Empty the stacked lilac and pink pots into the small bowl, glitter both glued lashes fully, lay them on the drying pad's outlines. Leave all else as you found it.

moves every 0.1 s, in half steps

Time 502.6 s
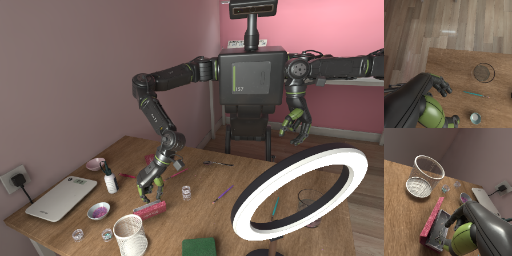C526 R452639401500600500408500462011t515528624i515565626m506543575r490540566l479539560e446560475 L573597417444577468423438487046t515484624i524423625m506422625r490460566l479461559e652546431

R500508504501502498500
R500510504
R501508503
R501508503500502500500
R501508503
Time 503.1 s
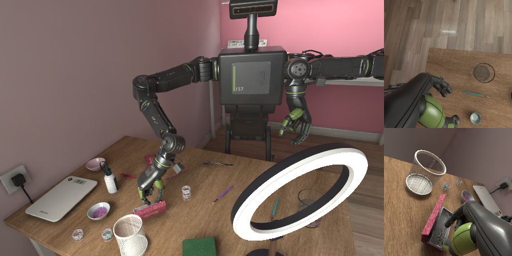C526 R452643402501600501407501463011t515528624i515565626m506543575r490540566l479539560e446561474 L573597417444577468423438487046t515484624i524423625m506422625r490460566l479461559e652546431

R501508503
R501508503
R501508503
R501508503
R502506501
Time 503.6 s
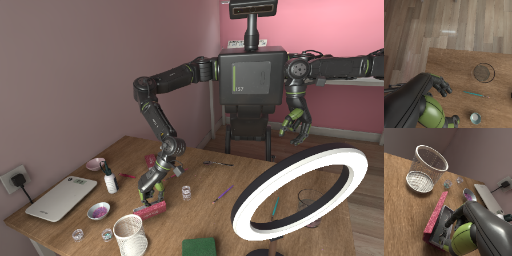C526 R452645402500600501407501464011t515528624i515565626m506543575r490540566l479539560e446563474 L573597417444577468423438487046t515484624i524423625m506422625r490460566l479461559e652546431

R502504501
R502502501
hold
R501500503
R501502503
